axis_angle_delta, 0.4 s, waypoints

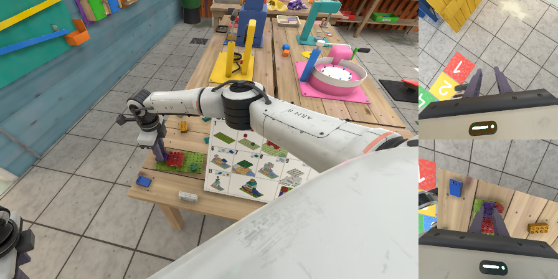R 576 -55 47, 0 0 -100, 83 -56 0, 24. L 373 355 89, -2 39 -92, 100 4 0, 37. Base. Head -29 50. Camera 138 -37 611, 56 -31 -77, -48 -88 0

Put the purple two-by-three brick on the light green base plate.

right position: 0.0 -0.1 -0.5; gripper: 3.9
left position: 0.0 0.0 0.0; rotation: 0.98 -0.21 0.06 0.1
base: 0.0 0.0 0.0
